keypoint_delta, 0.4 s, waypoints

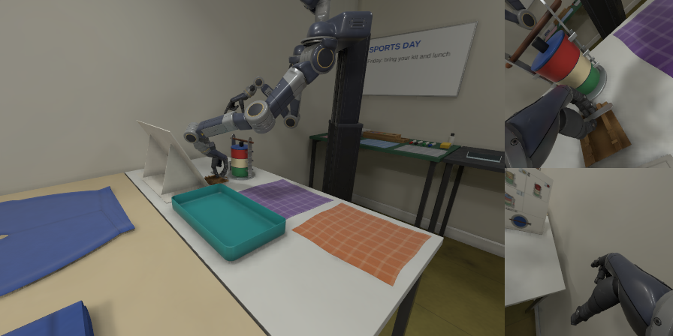R -109 136 1457, -17 99 1, -98 -17 4, 73, tips 15 -12 123, 15 106 124, 6 45 81, -10 40 74, -22 38 69. L -152 372 1023, -3 100 2, -76 0 -64, 9, tips 15 -35 124, 24 -58 125, 6 -59 125, -10 -41 57, -22 -41 52. Base. Camera 399, 0 32 95, 100 0 0

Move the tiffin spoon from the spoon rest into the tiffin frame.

R500500500490498500510502499t500507502i500489502m501499494r500499492l500501490 L500498500507501506493501494t500493498i500504499m500504498r499499499l500499499 B500500500
